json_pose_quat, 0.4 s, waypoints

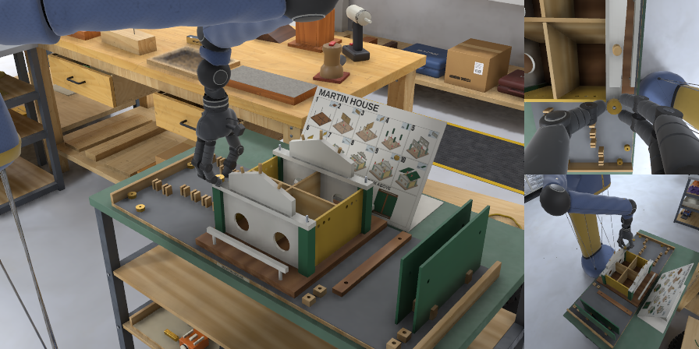R 617 -198 195, -1 0 -100, -100 -3 1, 20, tips 0 -21 176, 15 22 178, -15 22 178. Base. Camera -241 -1313 968, 58 65 -49, 73 -68 -3
{"arm": {"position": [0.617, -0.198, 0.195], "rotation": [0.003, 0.718, -0.696, -0.002], "gripper": 0.020, "thumb": [0.000, -0.021, 0.176], "index": [0.015, 0.022, 0.178], "middle": [-0.015, 0.022, 0.178]}, "base": [0.000, 0.000, 0.000]}

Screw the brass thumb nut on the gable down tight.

{"arm": {"position": [0.617, -0.195, 0.195], "rotation": [0.002, 0.899, -0.438, 0.000], "gripper": 0.015, "thumb": [0.000, -0.019, 0.177], "index": [0.015, 0.018, 0.178], "middle": [-0.015, 0.017, 0.178]}}
